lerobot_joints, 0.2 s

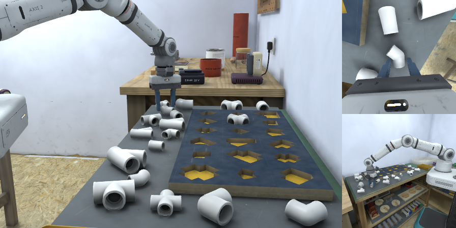R joints -41 68 55 0 57 123, 601 466 40, 0 -1 -100, -99 -13 0, 45. Torso joints 550. Base. Camera 404 -880 349, 16 96 -24, 99 -16 -1
{"j1.pos": -40.8, "j2.pos": 67.9, "j3.pos": 55.4, "j4.pos": -0.3, "j5.pos": 56.9, "j6.pos": 123.5, "grip.pos": 41, "t1.pos": 549.6, "forward.pos": 0.0, "left.pos": 0.0, "turn_left.pos": 0.0}

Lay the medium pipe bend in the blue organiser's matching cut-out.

{"j1.pos": -40.8, "j2.pos": 68.0, "j3.pos": 55.5, "j4.pos": -0.3, "j5.pos": 56.8, "j6.pos": 123.5, "grip.pos": 4, "t1.pos": 549.7, "forward.pos": 0.0, "left.pos": 0.0, "turn_left.pos": 0.0}
